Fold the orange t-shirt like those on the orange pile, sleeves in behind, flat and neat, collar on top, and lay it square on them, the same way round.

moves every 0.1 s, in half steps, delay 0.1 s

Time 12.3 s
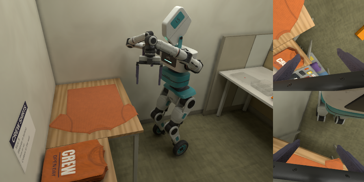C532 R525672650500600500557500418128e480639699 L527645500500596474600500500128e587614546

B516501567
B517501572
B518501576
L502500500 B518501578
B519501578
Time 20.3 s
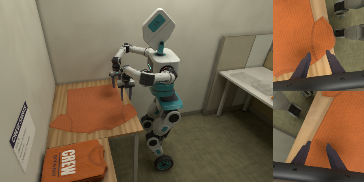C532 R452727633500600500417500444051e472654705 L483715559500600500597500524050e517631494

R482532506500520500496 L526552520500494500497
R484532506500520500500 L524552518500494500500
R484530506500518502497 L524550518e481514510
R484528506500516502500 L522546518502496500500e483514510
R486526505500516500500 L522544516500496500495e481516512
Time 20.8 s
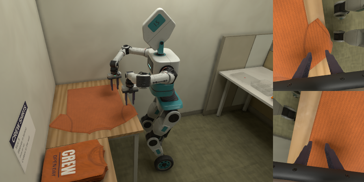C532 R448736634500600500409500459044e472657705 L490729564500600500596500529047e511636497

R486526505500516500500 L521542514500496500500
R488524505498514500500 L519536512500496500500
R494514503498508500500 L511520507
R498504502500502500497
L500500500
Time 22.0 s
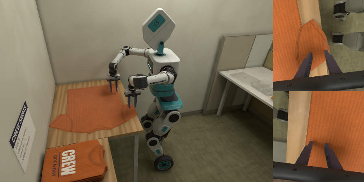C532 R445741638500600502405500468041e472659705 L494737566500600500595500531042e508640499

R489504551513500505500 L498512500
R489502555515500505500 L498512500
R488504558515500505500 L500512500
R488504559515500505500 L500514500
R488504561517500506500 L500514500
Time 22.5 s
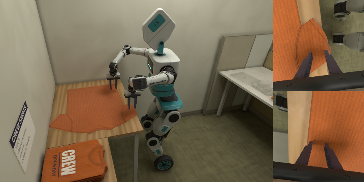C532 R442742653495599515405500468041e475658710 L494741566500600500595500531042e507642500

R488504561517500506500 L500514500
R488504559517502504500e507488513 L500514500
R488504559517502504500 L500512500
R488504558515500505500 L500512500
R491508553508500503500 L500512500
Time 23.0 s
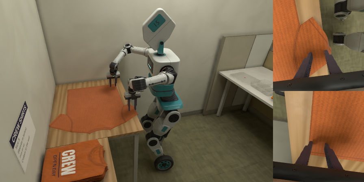C532 R438743670490595530405500469041e477657714 L494744567500600500595500531042e506644500

R491512547504500502500 L500512500
R492516541 L500510500
R493514535 L500508500
R498510520 L500508500
R499508506 L500508500
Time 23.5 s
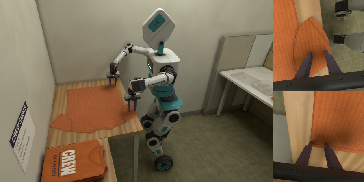C532 R436746681489594533405500469041e481658719 L494747567500600500595500531042e505646501

R500508500 L500508500
R500508498 L500508500
R500508498 L500508500
R500508500 L500508500
R500512500 L500510500
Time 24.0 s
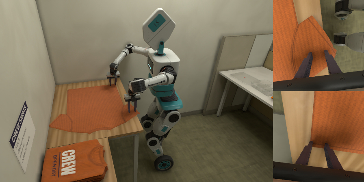C532 R436748681489594533405500469041e481658719 L494749566500600500595500531042e505647501

R500514500 L500514500
hold
hold
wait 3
R500510500 L500510500
R500506500500500498495 L500506500500500500495
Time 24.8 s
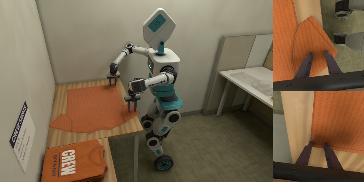C532 R436748681489594533405499469041e481658719 L494749566500600500595500531042e505647501

R498506498 L498504498
R496506498500500498490 L496506498502500500490
R496506498500500500490 L494506499
R498506498500500500496 L494504499500500500496
R496506498 L494506497
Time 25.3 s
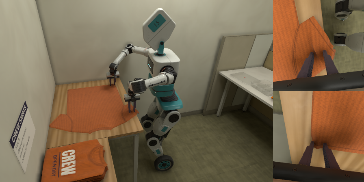C532 R435748681489594533405499469028e480658718 L493749566500600500595500531028e505647500

R496506498500500498495 L494506497500500500495
R496506498 L492506497
R496506498500500498496 L494506497500498500495
R494506499 L494506497e497498506
R496506498500500500495 L494506497498500500496
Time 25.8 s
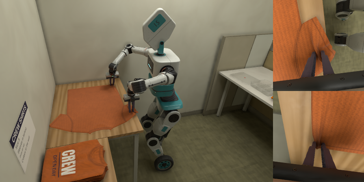C532 R434748681489594533405500469019e480658717 L492749566500600501595500532018e505646500

R496506498 L492506497
R496506498500500500493 L494504497500500500493
R494506499500500500493 L492506497500500500493
R494506499 L492506497500500500495
R494506499 L491506495
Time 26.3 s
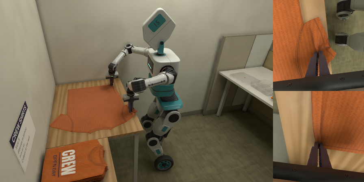C532 R433748680489594533405500469005e479659717 L490749566500600500595500531004e505646501

R494506499 L493506495
hold
L496506498
hold
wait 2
R496492500498500498500 L496482498
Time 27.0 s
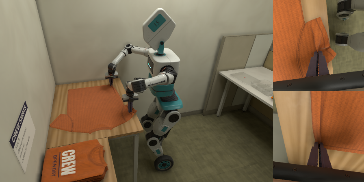C532 R432748680489594533405500469005e479659716 L489749565500600500595500531004e505646501

R496480498496500498500 L494458497
R496474498496500498500 L494448497
R494474499496500498500 L490450497
R492476499496500498500 L485456495
R492478497 L481458494
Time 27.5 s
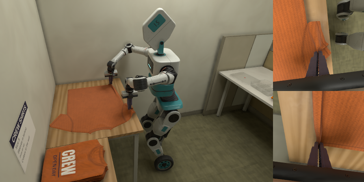C532 R431742680490595530405500469005e480656718 L487737564500600500595500531004e509640498

R490480497496500500500 L477458492
R489480495496500498500 L473460491e506476503
R488482497496500498500 L471464491
R485484495 L467466489
R483484496498500498500 L465468487
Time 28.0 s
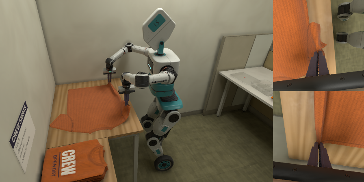C532 R428737679491596526405500469005e480654717 L480726562500600500595500531004e511634498

R481484494496500498500 L463470488
R481488494 L461476488
R481490494496500500500 L459478488
R481492494 L456482484
R479492494496500498500 L454486484
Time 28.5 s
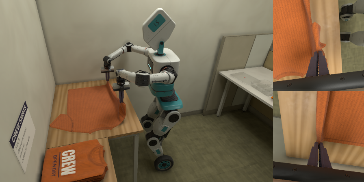C532 R423733677492597523405500469005e478653715 L469719558500600500595500531004e511633499

R479494492 L454490484
R479498492496500500500 L454492484
R479500494496500500500 L452496485
R479500494496500498500 L452500485e484500518
R479502492 L452506485
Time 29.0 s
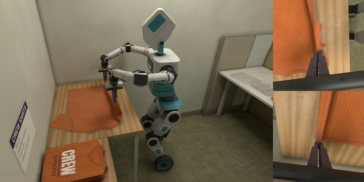C532 R417732675493598520405500469005e476654712 L456717554500600500595500531004e507634502

R479504494498500500500 L452508485
R479506494496500500500 L454512484
R481508494496500498500 L458514486
R487506495 L475510490
R496502498 L492504497
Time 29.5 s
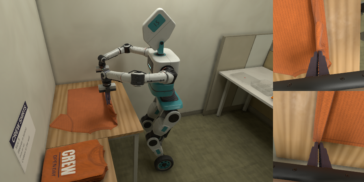C532 R411733673495598517405500469005e473655708 L444720550500600500595499531004e503637506

hold
hold
hold
hold
hold
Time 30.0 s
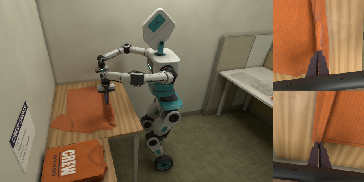C532 R411733673495598517405500469005e473655708 L444720550500600500595500531004e503637506

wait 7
R494506497496500498500 L483512496
R485512495494500499500 L469524489
R483516496496500498500 L463532488
R485516493 L463534490
R485516493 L467536489
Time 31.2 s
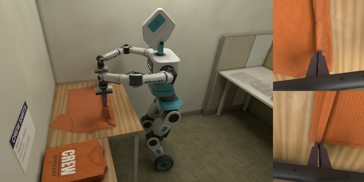C532 R408736672496599514405500469005e472657705 L437725548500600500595499531004e499642510

R485518495 L469540489
R488518497 L471542491
R490520497 L475544492
R492520497 L477544492
R494520497 L481542494
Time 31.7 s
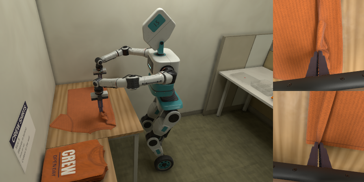C532 R405741671496599513405500469005e470660701 L429737545500600500595500531004e495650515

R496518500 L485536495
R498516500 L490530497
R498512500 L494524499
R498510498500500500513 L496518498500500500515
R494506497 L494510497
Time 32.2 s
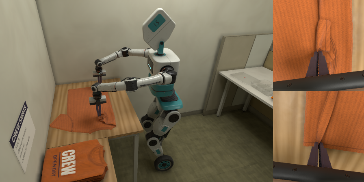C532 R404745671496599513405500469005e470662699 L426745544500600500595500531004e493656518

R487502495500500500527 L490504497500500500529
R485500495 L485500495
R485500495500500500535 L485500495500500500538
R485500495 L485500495
R485500495 L485500495
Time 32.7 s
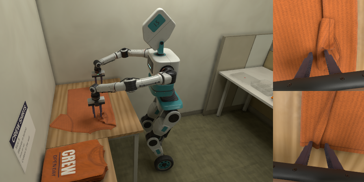C532 R401746670496599514405500469046e468663694 L423746543500600500595500531046e492658522

R492500497
L498500498
hold
hold
R494500499498500504500 L494500499497500506500
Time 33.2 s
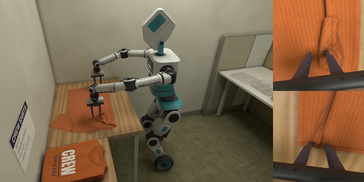C532 R399746669496599514405500469046e468663693 L422746543500600500595500531046e491658523

R487500495497500508500 L487500495495500511500
R485498495497500508500 L483498494495500513500
R483500496497500508500 L481498494497500512500
R481500494497500510500 L479498494497500512500
R481498494497500512500 L477498492495500515500
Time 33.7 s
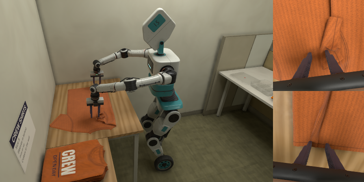C532 R395746668488599511405492469046e468663695 L417746541489599496594512531046e492656520

R481498494495500513500 L477498492495500515500
R479498494497500510500 L477496492495500513500
R479496494497500508500 L477498494497500510500
R481496494497500508500 L477498494497500508500
R481494496497500508500 L477496492497500508500e497496506
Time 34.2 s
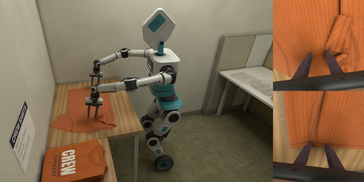C532 R390745666478597508407482470046e469663696 L411745539478597493592523531046e492656520

R483490496497500508500e500490504 L477494494497500510500e496490502
R483482496497500510500 L479486494497500510500
R487476495497500508500 L483478494497500508500
R490470497497500508500 L487468493497500508500
R490462497497500508500 L489460495497500508500
